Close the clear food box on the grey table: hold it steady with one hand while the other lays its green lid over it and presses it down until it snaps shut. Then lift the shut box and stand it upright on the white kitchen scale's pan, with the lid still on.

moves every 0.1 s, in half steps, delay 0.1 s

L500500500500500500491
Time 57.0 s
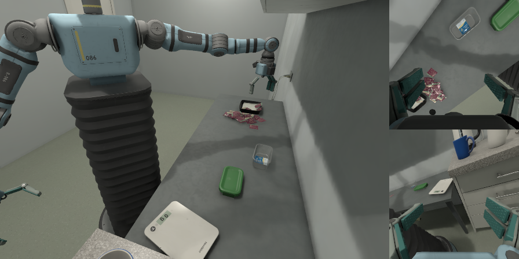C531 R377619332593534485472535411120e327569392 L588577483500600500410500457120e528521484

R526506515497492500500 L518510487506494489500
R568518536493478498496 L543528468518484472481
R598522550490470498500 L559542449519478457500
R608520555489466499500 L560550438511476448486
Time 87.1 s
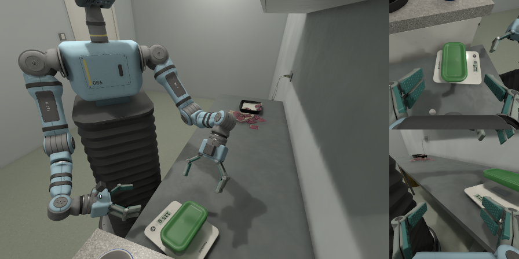C531 R443644368584534543546500411110e372601393 L505615359464576446417501556120e497590440

hold
L500500500
hold
hold
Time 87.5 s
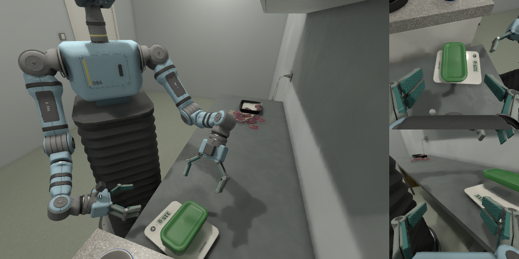C531 R443644368584534543546500411110e372601393 L505615359464576446417501556120e497590440

hold
hold
hold
hold
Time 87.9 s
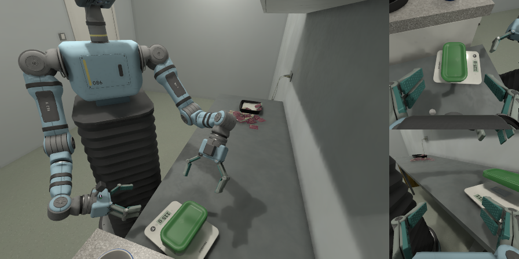C531 R443644368584534543546500411110e372601393 L505615359464576446417501556120e497590440

done
